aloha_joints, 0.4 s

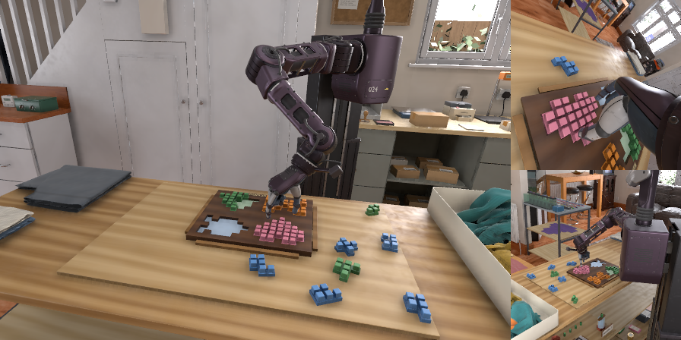R joints 80 78 -117 99 50 -78 128, 352 -498 80, -7 2 -100, -5 -100 -1, 40, tips 13 3 105, 12 75 105, 6 37 62, -9 34 55, -18 33 50. Torso joints 753. Base. Camera 913 -838 444, -84 40 -36, 41 91 3
[1.394, 1.369, -2.034, 1.726, 0.871, -1.362, 2.239, 0.49, 0.013, 0.003, 0.105, 0.012, 0.075, 0.105, 0.006, 0.037, 0.062, -0.009, 0.034, 0.055, -0.018, 0.033, 0.050, 0.753, 0.000, 0.000, 0.000]

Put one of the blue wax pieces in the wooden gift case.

[1.364, 1.183, -1.960, 1.593, 0.749, -1.141, 2.080, 0.50, 0.013, 0.004, 0.105, 0.012, 0.075, 0.105, 0.006, 0.037, 0.062, -0.009, 0.034, 0.054, -0.017, 0.033, 0.049, 0.753, 0.000, 0.000, 0.000]
